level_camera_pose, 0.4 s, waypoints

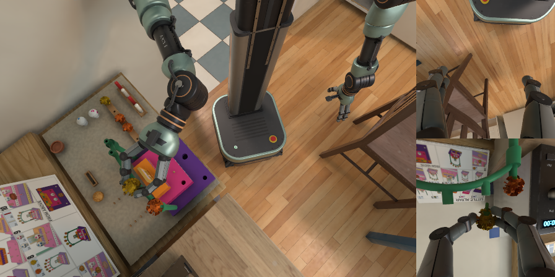R -195 482 50, -53 27 -80, 84 2 -55, 25, tips 0 -23 145, 12 16 146, -12 22 146. L 523 967 459, 11 99 6, -20 -4 98, 126, tips 0 75 145, 12 -74 147, -12 -74 147. Base. Camera 1592, -6 95 30, 100 7 0
R451620263447527420584502445025t500500500i500500500m500500500 L631742365511599506480496598126t500500500i500500500m500500500 B500500500

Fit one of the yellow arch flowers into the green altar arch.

R451622262444519419583510445010t500506498i500496499m500495499
